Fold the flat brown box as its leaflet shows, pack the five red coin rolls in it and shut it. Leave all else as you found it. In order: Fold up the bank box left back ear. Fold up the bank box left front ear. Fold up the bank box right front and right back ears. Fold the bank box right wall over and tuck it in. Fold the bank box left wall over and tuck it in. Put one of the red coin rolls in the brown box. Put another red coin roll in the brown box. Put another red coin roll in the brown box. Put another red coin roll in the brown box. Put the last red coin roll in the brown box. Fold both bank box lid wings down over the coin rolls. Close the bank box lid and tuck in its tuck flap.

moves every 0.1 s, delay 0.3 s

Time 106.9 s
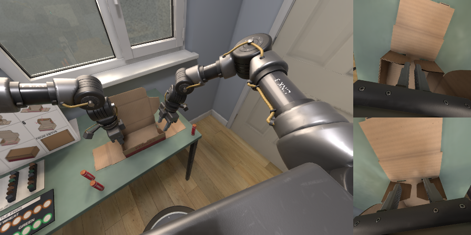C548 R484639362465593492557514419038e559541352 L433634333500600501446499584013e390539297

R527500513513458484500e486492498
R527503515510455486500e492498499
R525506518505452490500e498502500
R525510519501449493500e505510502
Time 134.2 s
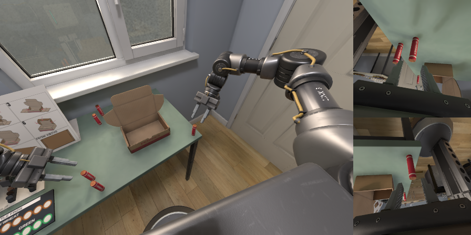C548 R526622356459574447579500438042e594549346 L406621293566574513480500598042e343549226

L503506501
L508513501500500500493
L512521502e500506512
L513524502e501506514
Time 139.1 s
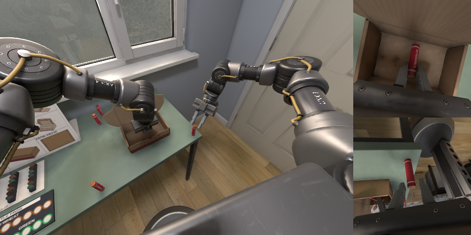C548 R523630352458574448578500438032e595555346 L460637349483595527585500552019e428535308

R499503499500500500490 L502514497494500496510
L501511499496500497503
L500505499
L500501499
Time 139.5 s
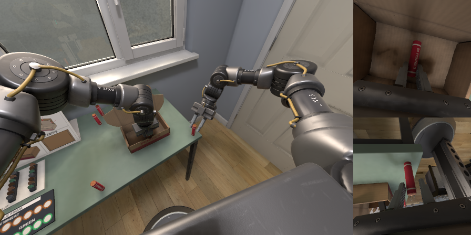C548 R522633351458574448578500438032e594558346 L461643348488597519585500552024e426541309

hold
R500500500500500500494 L500500500500500500504
hold
hold
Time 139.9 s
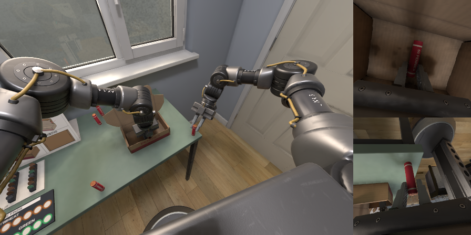C548 R522633351458574448578500438019e594557346 L461645348489598518585500552022e426542309

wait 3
R500494501 L501494499
R501485502 L501486498501500501500
R503470504 L501471496503500502500
R502459504502498500500e502472498 L500460493504499502500
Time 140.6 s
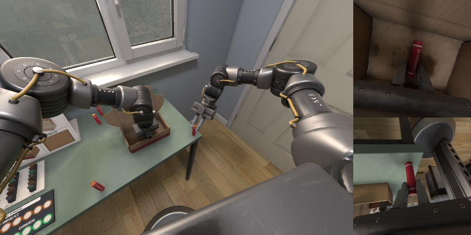C548 R522633351458574448578500438019e594557346 L462645348489598518585500552026e426541309

R495457504506493498500 L495455486503496501500
R485463503512487495500 L487459477499492498500
R471477501519479493500e458458509 L475471465494486493500
R461488500525473491500e443456509 L466481456489481489500
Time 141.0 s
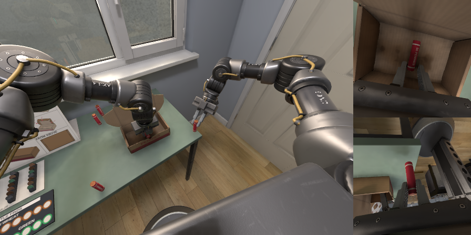C548 R523621353459575449579501439019e594547346 L462632346487597521585499553026e424530306

R455496498528470490500e433460506 L460489448486477486500
R453498498530469490500 L460492445485476484503
R451501499530469494500 L461496444485475481500
R449504500530470498500 L462498444486475477509e410521443
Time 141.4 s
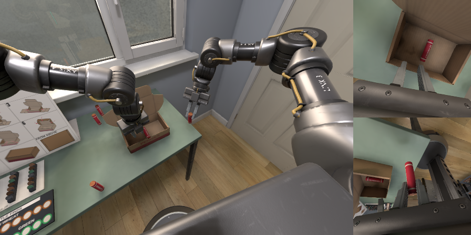C548 R511613353481591463594506467019e574531349 L452621331494599511572497569026e403525299

R445509501531470503500 L461502444487473472500e406531424
R442511501530470506500 L461503444489473470507
R445511501527471508500 L463505445490473469500
R453509501523476507500 L467504451492475471500
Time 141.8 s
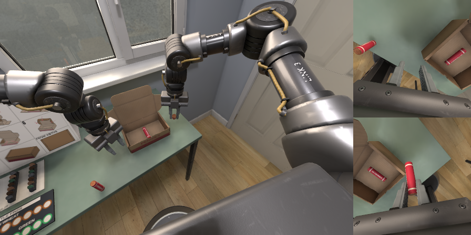C548 R492614353497600499599503511019e549523347 L437619310521598495543496590035e369532278

R470506501516484505500 L475503463493480478500
R483504501509491504500 L483501475495486485500
R494502501503496502500 L493500488498494493500
L498500496499498497500
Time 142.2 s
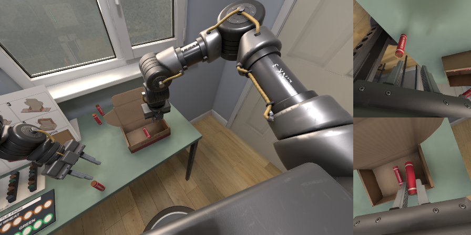C548 R471618353483593531588501548019e535525345 L423621289560580499506497600042e346548238

R501500501
hold
hold
hold
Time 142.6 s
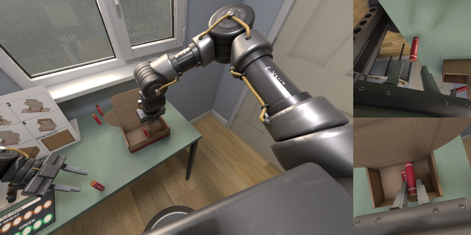C548 R468619353479591534585500553019e534526345 L419621284567574502498500600042e344550230

R500509501 L503505500
R499521502499500499500 L506510500500500500495
R499534503497500498500 L509515500
R498539504496500498500e493527504 L511518500500500500490
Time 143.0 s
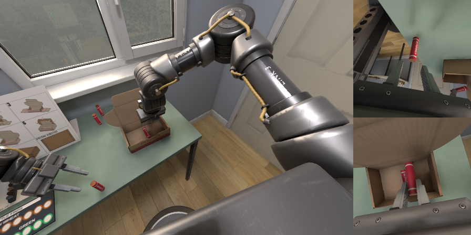C548 R468619354479591534585500552019e534527345 L419621285567574502498500600042e344550230

R499537501495500498500e494525503 L511518500
R501529499495500497500e493519501 L509516499
R503522496494500496500 L507513499
R503518494493500496500 L506511499
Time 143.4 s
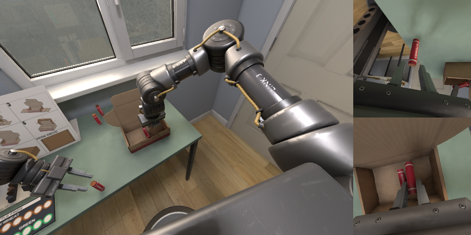C548 R467633355481593530585500552019e531537346 L423628284567574501498500600032e344554234

R503515495493500496500 L503507500
R502515497494500496510 L501503501500500500490
R501510499496500498500
R501505499498500499503
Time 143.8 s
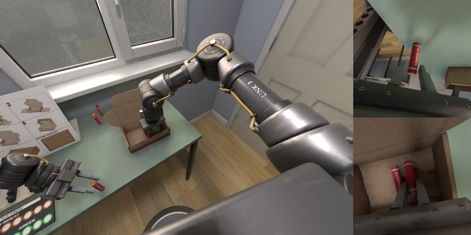C548 R468641353486596522585500552019e529543347 L426633285567574501498500600032e345556237

hold
hold
hold
R500500500500500500503 L500500500500500500494
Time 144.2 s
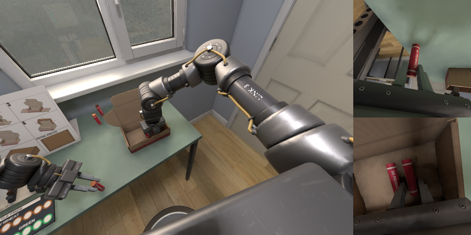C548 R469645353489598518585500552029e528545346 L426633285567574501498500600022e345556236

hold
hold
hold
L500500500500500500497
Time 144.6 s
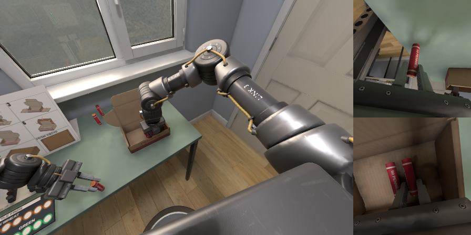C548 R469645353489598518585500552023e528545346 L426633285567574501498500600019e345556236

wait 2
R500494499 L499494500
R501486498501500501500 L498486500
R502472497503500502500 L496471500e499481492
R505460497505499503500 L495460501500501502500e498477493
R510451500504494503500 L499457509502505507500e504471510
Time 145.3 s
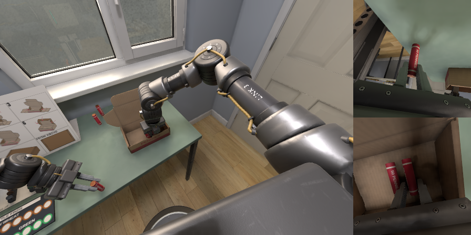C548 R469643352489598518585500552025e529543346 L425631284567574501498500600019e345555235

R519450506502488503512 L506464518503511512500
R530454515499479502500 L515476533505518520500
R539461522496471501516 L523488543507523526500
R539466527495465500500 L529495550509527530500
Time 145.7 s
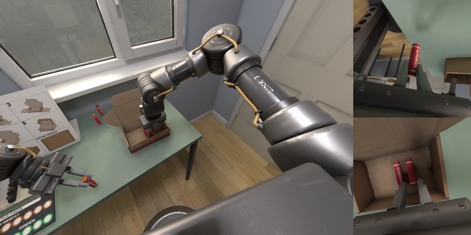C548 R472628352484596522582500557025e538530347 L425617287563578500502498600019e346544240

R532471529495463500500e543483496 L530498551510527530500e580455591
R517475531497460500500 L529501552512527529500
R504479534499458500500 L527504553515526527500
R496483537501457501500 L527508556518526524500
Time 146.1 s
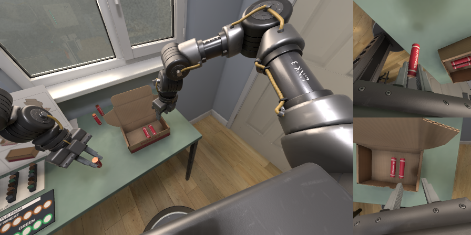C548 R485612360476597510553505585044e560521347 L433613303530595493535496593019e368527275

R494485537501458501500 L527511557519524521500
R493486536502459501500 L526512555519523519500
R493486533502462501500e450504495 L524511549517521516500
R494489525501470501500e455508495 L518508536513516512500
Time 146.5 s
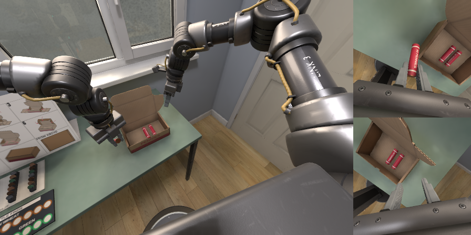C548 R488604375475597494499506600044e555518346 L444615325495599509567497574019e401520297

R495492517501479501500e465509496 L511505523509510508500
R498495509501489500500 L504502511505505504500
hold
L501500500
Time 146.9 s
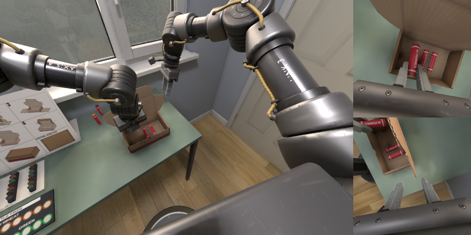C548 R485599387479596483453505588044e537520343 L452618342480593531584500554019e419522303

hold
hold
L499509501
L499520501498500499500
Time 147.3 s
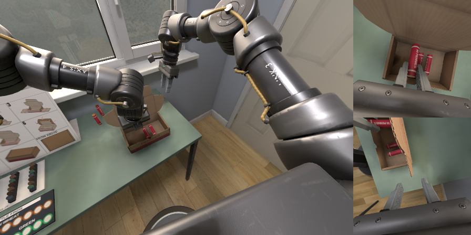C548 R485598388480596483448504585044e535520343 L453619344479591535585500552019e420522304

L498534502497500498500e500524507
L498539502496500497500
L500537501496500497500
L501530498495500496500
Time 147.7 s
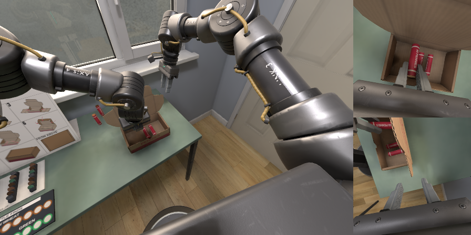C548 R485598388480596483448504585044e535520343 L453624345480592533585500552019e420528305

L502523496494500496500
L503518494493500496500
L503515495493500496500
L502515496494500496510
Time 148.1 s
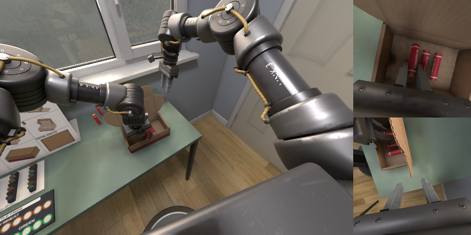C548 R485598388480596483448504585044e535520343 L453638345484595527585500552019e418538307

L501510499496500497503
L500506500498500499506
hold
hold
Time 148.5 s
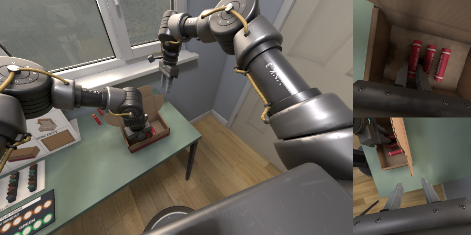C548 R485598388480596483448504585044e535520343 L454644343489598519585500552027e417542308

L500499499
hold
hold
hold
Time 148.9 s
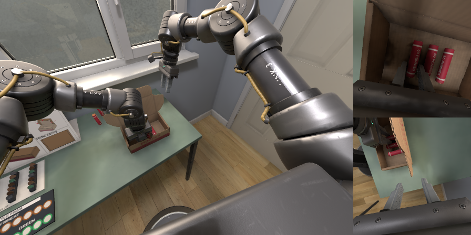C548 R485598388480596483448504585044e535520343 L454645343489598518585500552026e417542308

hold
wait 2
L501494499
L501486498501500500500
L501472497503499502500
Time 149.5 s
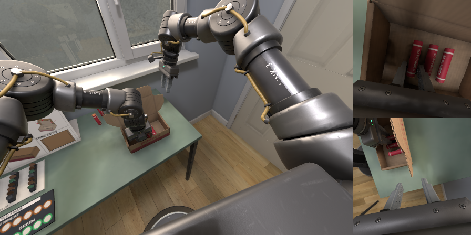C548 R485598388480596483448504585044e535520343 L454645343489598518585500552026e417542308

L500460494504498503500e501466494
L493454489504493502500e497462491
L482457482502485501500
L468469473499475499500
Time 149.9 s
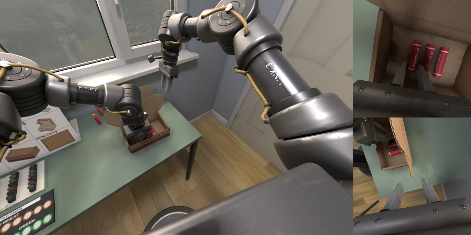C548 R485598388480596483448504585044e536520343 L454635342487597521585500553026e417535306

L457478467496467496500e464476481
L452488467495462492500e455481477
L451492472494459489500e447490473
L454497480494459486500
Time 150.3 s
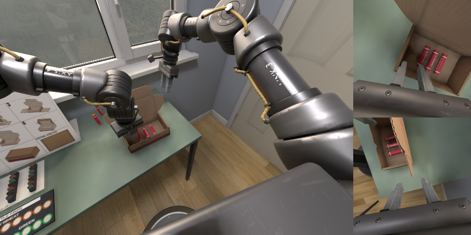C548 R485598388480596483448504585044e535520343 L443621332483597517565499576026e408523300

L456499489496459484500
L461501500500459484500
L465502511504460485504
L470502523510460486500
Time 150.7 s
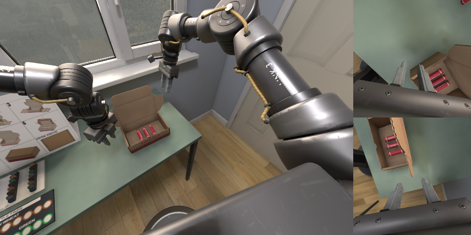C548 R485598388480596483448504585044e535520343 L425619324495600503514497599026e385522288

R501500500 L472501532513460487500
L474501537515461488500
L474502539516461488506
L474502538516460488500
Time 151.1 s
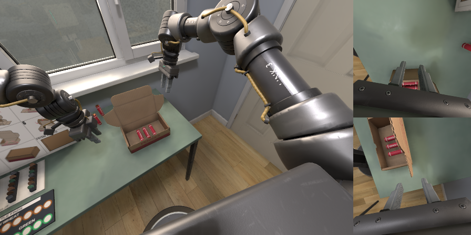C548 R485598388480596483448504585044e536520343 L412620332511598517457490590030e368531276

L474502538516460488500
L474501539516460489500
L474502539516460489506e497520499
L475501537515461489500e501518503
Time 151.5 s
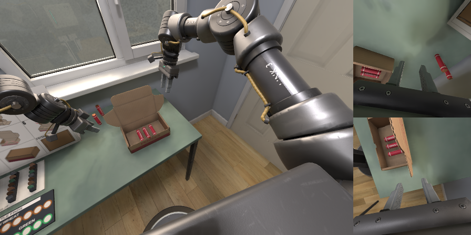C548 R485598388480596483448504585044e536520343 L401621347510590543415485551036e360541269

L478501533514465490500e504516509
L483501526512473492500e505511509
L489500518508482495500e505508508
L495500509504490498500
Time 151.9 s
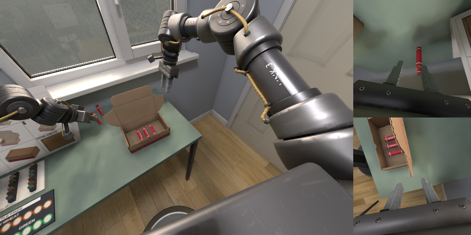C548 R485599388480597483448504585044e536520343 L391622361494579561400495497042e360548270

hold
hold
hold
L500506504
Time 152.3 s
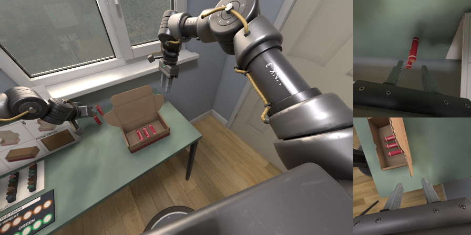C548 R485598388480596483448504585044e535520343 L388621366487575565402500480042e362550272

L500514508500500500493
L500522512
L500524513
L499521511
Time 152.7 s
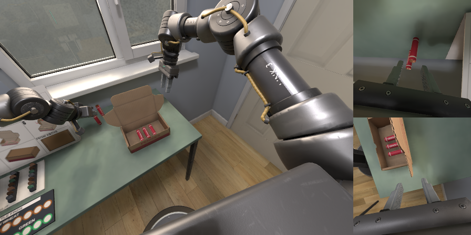C548 R485598388480597483448504585044e535520343 L387624368487575565402500480036e362552274

L499516507
L499508504
hold
hold
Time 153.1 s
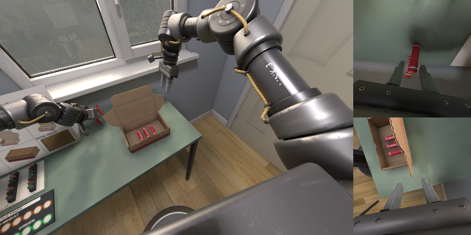C548 R485598388480596483448504585044e535520343 L387632372487575565402500480035e365558276

L500500499501500500491
L500500500
L500500500500500500500
hold
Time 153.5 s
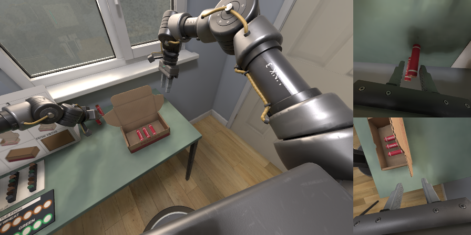C548 R485598388480596483448504585044e535520343 L387633372487574566402500480035e365558277

hold
hold
L500500500500500500490
hold
hold
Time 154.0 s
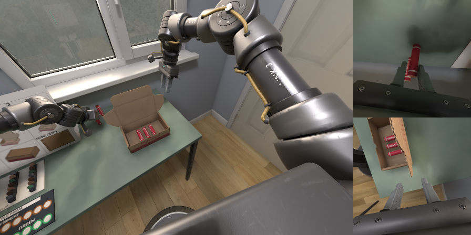C548 R485598388480596483448504585044e535520343 L387633372487574566402500480026e365559277

hold
hold
hold
hold
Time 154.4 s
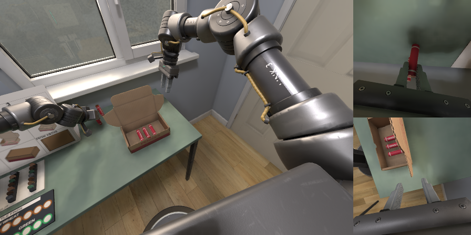C548 R485598388480596483448504585044e535520343 L387633373487574566402500480017e365559277

L500493499e498494499
L501485497e496489498
L502469494500501500500e494480495
L503460490499503501500e494472492
L507456485497509503500
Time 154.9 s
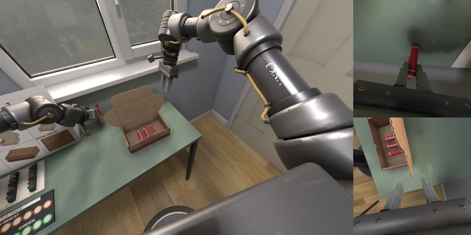C548 R485599388480596483448504585044e536520343 L387631372487574566402500480018e365557276

L512464479493517505500
L517477473489527508500
L521490469486535510500
L523497466485539511500
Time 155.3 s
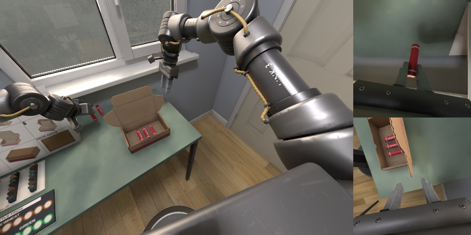C548 R485599388480596483448504585044e535521343 L390616366492577563400496492019e362546272

L524498465484541512500e505478501
L525499465484542512500e510476506
L524499465484541512500e514478511
L524499465484541512500e518478515
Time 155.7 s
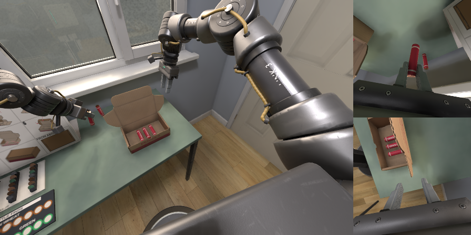C548 R485599388480597483448504585044e536520343 L400613352509589544415484550019e361538270

L524499465484541512500e523477519
L524499466484541513500e527479522
L525499468486541514500e532478524
L529499474491541515500e536479525
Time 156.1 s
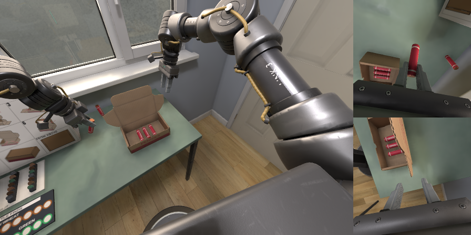C548 R485598388480597483448504585044e536520343 L409612338511598517457489590019e368529275

L532499480495541516500e539480525
L536499487500541517500e543482525
L537499492504541517500e546482523
L538502499506540516500e549488523
